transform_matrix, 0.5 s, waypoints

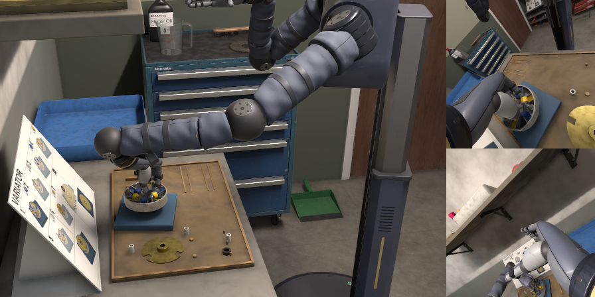R 426 53 1418, 21 97 -11, 96 -19 19, 96, tips 15 -12 123, 21 106 124, 4 106 125, -13 107 122, -28 104 102. L 539 355 991, -5 -3 -100, 39 92 -5, 2, tips 15 -35 123, 16 -60 125, 7 -45 63, -10 -43 56, -22 -42 51. Camera 218 1548 1769, 10 -88 -47, -99 -11 0
right matrix: -0.163 0.964 0.211 0.426 0.144 -0.189 0.971 0.053 0.976 0.188 -0.108 1.418; gripper: 0.096; thumb: 0.015 -0.012 0.123; index: 0.021 0.106 0.124; middle: 0.004 0.106 0.125; ring: -0.013 0.107 0.122; little: -0.028 0.104 0.102
left matrix: -0.921 0.386 -0.053 0.539 0.388 0.921 -0.031 0.355 0.037 -0.049 -0.998 0.991; gripper: 0.002; thumb: 0.015 -0.035 0.123; index: 0.016 -0.060 0.125; middle: 0.007 -0.045 0.063; ring: -0.010 -0.043 0.056; little: -0.022 -0.042 0.051

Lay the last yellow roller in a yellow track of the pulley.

right matrix: -0.163 0.964 0.211 0.426 0.144 -0.189 0.972 0.053 0.976 0.189 -0.108 1.418
left matrix: -0.921 0.387 -0.052 0.538 0.389 0.921 -0.031 0.351 0.036 -0.048 -0.998 0.988; gripper: 0.000; thumb: 0.016 -0.043 0.121; index: 0.017 -0.051 0.122; ring: -0.010 -0.042 0.056
